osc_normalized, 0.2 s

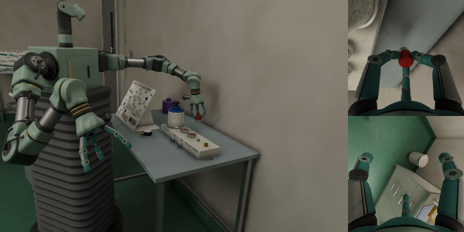R 504 -349 189, 53 0 -85, 70 -56 44, 142, tips 0 -82 147, 71 41 147, -71 41 147. L 587 480 118, 14 17 -98, -34 93 11, 28, tips 0 21 146, 19 -11 146, -20 -11 145. Base. Camera 951 -920 547, -34 89 -29, 93 37 5

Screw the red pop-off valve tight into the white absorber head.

[0.001, -0.002, -0.002, 0.000, 0.000, 0.000, -1.00, 0.000, 0.000, 0.000, 0.000, 0.000, 0.000, 0.000, 0.000, 0.000, 0.171, -0.238, 0.039, 0.000, 0.000, 0.000, 0.81, 0.000, -0.006, 0.000, 0.000, 0.000, 0.000, 0.006, 0.006, 0.000, 0.000, 0.000, 0.000]
